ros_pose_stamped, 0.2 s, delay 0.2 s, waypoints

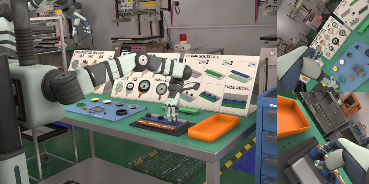R 485 -385 849, 0 0 -100, -98 -20 0, 19, tips 13 23 104, 20 54 104, 5 55 105, -9 36 47. L 442 122 1218, 0 0 -100, -100 0 0, 81, tips 13 10 103, 18 -89 104, 3 -89 105, -11 -90 102. Base. Camera -610 -1126 1298, 74 63 -24, 64 -77 -6
right_pose: {position: {x: 0.4847, y: -0.3846, z: 0.8490}, orientation: {x: -0.774, y: 0.633, z: 0.001, w: 0.000}}
right_gripper: {position: 0.0187}
right_thumb: {thumb_x: 0.0131, thumb_y: 0.0232, thumb_z: 0.1041}
right_index: {index_x: 0.0199, index_y: 0.0539, index_z: 0.1044}
right_middle: {middle_x: 0.0048, middle_y: 0.0550, middle_z: 0.1052}
right_ring: {ring_x: -0.0091, ring_y: 0.0359, ring_z: 0.0467}
left_pose: {position: {x: 0.4425, y: 0.1219, z: 1.2182}, orientation: {x: -0.707, y: 0.707, z: 0.001, w: 0.000}}
left_gripper: {position: 0.0806}
left_thumb: {thumb_x: 0.0126, thumb_y: 0.0103, thumb_z: 0.1033}
left_index: {index_x: 0.0177, index_y: -0.0890, index_z: 0.1043}
left_middle: {middle_x: 0.0034, middle_y: -0.0895, middle_z: 0.1053}
left_ring: {ring_x: -0.0106, ring_y: -0.0901, ring_z: 0.1021}
base: {forward: 0.0000, left: 0.0000, turn_left: 0.000}

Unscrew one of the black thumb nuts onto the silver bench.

right_pose: {position: {x: 0.4841, y: -0.3830, z: 0.8492}, orientation: {x: -0.836, y: 0.548, z: 0.003, w: 0.000}}
right_gripper: {position: 0.0044}
right_thumb: {thumb_x: 0.0111, thumb_y: 0.0400, thumb_z: 0.0991}
right_index: {index_x: 0.0193, index_y: 0.0490, index_z: 0.1034}
right_middle: {middle_x: 0.0048, middle_y: 0.0461, middle_z: 0.1014}
right_ring: {ring_x: -0.0091, ring_y: 0.0359, ring_z: 0.0466}
left_pose: {position: {x: 0.4416, y: 0.1231, z: 1.2184}, orientation: {x: -0.707, y: 0.707, z: 0.000, w: 0.000}}
